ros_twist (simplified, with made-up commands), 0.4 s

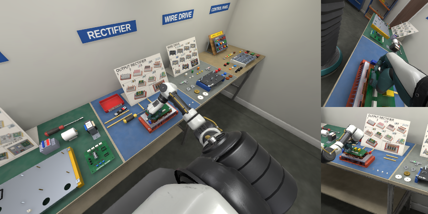R 428 -308 79, 1 9 -100, 17 98 9, 1, tips 19 34 106, 19 56 107, 7 45 63, -10 42 56, -22 42 51. Base. Head -39 48. Camera 53 -55 698, 52 -42 -75, -63 -77 0

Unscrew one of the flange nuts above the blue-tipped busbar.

twist: {linear: {x: -0.001, y: -0.001, z: 0.000}, angular: {x: 0.00, y: 0.00, z: 0.00}}
gripper: {position: 0.008}
thumb: {thumb_x: 0.000, thumb_y: -0.037, thumb_z: 0.017}
index: {index_x: -0.008, index_y: 0.037, index_z: 0.016}
middle: {middle_x: 0.000, middle_y: 0.000, middle_z: 0.000}
ring: {ring_x: 0.000, ring_y: 0.000, ring_z: 0.000}
little: {little_x: 0.000, little_y: 0.000, little_z: 0.000}
cmd_vel: {linear: {x: 0.000, y: 0.000}, angular: {z: 0.000}}
head: {pan: 0.00, tilt: 0.00}
